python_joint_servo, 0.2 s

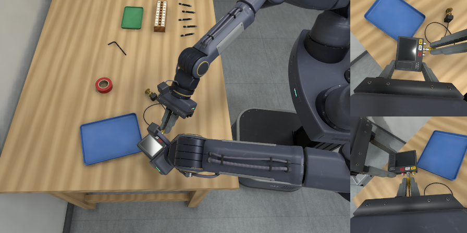R joints -24 84 27 41 -31 36 -11, 629 275 86, 29 58 -76, 80 -58 -14, 9. L joints 45 54 46 69 -42 51 -39, 628 360 82, 34 -26 -90, -61 -79 0, 69. Torso joints 510. Camera 583 592 775, 3 -46 -89, -99 -11 3
right.servo_j([-0.414, 1.468, 0.477, 0.712, -0.542, 0.630, -0.194])
right.gripper.move(0.009)
left.servo_j([0.783, 0.945, 0.794, 1.204, -0.735, 0.897, -0.685])
left.gripper.move(0.069)
torso.move(0.510)

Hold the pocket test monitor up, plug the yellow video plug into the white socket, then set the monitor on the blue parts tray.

right.servo_j([-0.425, 1.488, 0.484, 0.666, -0.538, 0.650, -0.206])
right.gripper.move(0.000)
left.servo_j([0.783, 0.945, 0.800, 1.208, -0.732, 0.905, -0.700])
left.gripper.move(0.060)
